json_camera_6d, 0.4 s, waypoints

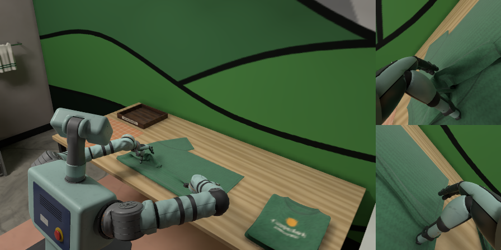R 115 350 1499, 10 80 59, 62 -52 59, 81, tips 13 -10 103, 18 89 104, 3 90 105. L -242 190 1787, 10 80 59, -62 51 -59, 81, tips 13 10 103, 18 -88 105, 3 -89 105. Base. Camera 1020, 3 -89 -45
{"right": {"position": [0.115, 0.350, 1.499], "rotation": [-0.779, -0.306, 0.547, 0.619, -0.516, 0.592], "gripper": 0.081, "thumb": [0.013, -0.010, 0.103], "index": [0.018, 0.089, 0.104], "middle": [0.003, 0.090, 0.105]}, "left": {"position": [-0.242, 0.190, 1.787], "rotation": [0.777, 0.309, -0.549, -0.622, 0.514, -0.591], "gripper": 0.081, "thumb": [0.013, 0.010, 0.103], "index": [0.018, -0.088, 0.105], "middle": [0.003, -0.089, 0.105]}, "base": [0.000, 0.000, 0.000]}

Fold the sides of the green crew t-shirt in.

{"right": {"position": [0.114, 0.350, 1.497], "rotation": [-0.779, -0.306, 0.547, 0.619, -0.516, 0.592], "gripper": 0.081, "thumb": [0.013, -0.010, 0.104], "index": [0.018, 0.088, 0.105], "middle": [0.003, 0.090, 0.105]}, "left": {"position": [-0.244, 0.190, 1.785], "rotation": [0.777, 0.309, -0.549, -0.622, 0.514, -0.590], "gripper": 0.081, "thumb": [0.013, 0.010, 0.103], "index": [0.018, -0.089, 0.104], "middle": [0.003, -0.089, 0.105]}, "base": [0.029, 0.000, 0.000]}
